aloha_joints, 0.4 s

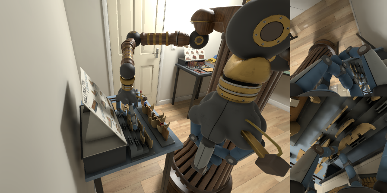R joints 38 88 -105 109 81 -82 73, 623 -142 132, 0 -10 -99, 100 0 0, 11, tips 0 -16 179, 146 0 157, 0 15 179, -140 0 163. L joints 73 93 -79 115 97 -99 -117, 581 412 357, -1 0 -100, 94 35 -1, 3, tips 0 16 165, -25 0 113, -1 -7 177, 15 0 151. Torso joints 385. Base. Camera 812 545 645, -36 -80 -49, -92 39 4
[1.273, 1.624, -1.378, 2.004, 1.700, -1.727, -2.041, 0.02, 0.000, 0.016, 0.165, -0.025, 0.000, 0.113, -0.001, -0.007, 0.177, 0.015, 0.000, 0.151, 0.658, 1.541, -1.837, 1.905, 1.417, -1.428, 1.269, 0.06, 0.000, -0.016, 0.179, 0.146, 0.000, 0.157, 0.000, 0.015, 0.179, -0.140, 0.000, 0.163, 0.385, 0.000, 0.000, 0.000]

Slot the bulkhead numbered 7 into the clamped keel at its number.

[1.273, 1.624, -1.378, 2.004, 1.701, -1.728, -2.041, 0.02, 0.000, 0.017, 0.166, -0.026, 0.000, 0.113, 0.000, -0.008, 0.177, 0.018, 0.000, 0.149, 0.658, 1.541, -1.836, 1.905, 1.417, -1.428, 1.270, 0.00, 0.000, -0.009, 0.179, 0.145, 0.000, 0.158, 0.000, 0.008, 0.179, -0.146, 0.000, 0.157, 0.385, 0.000, 0.000, 0.000]
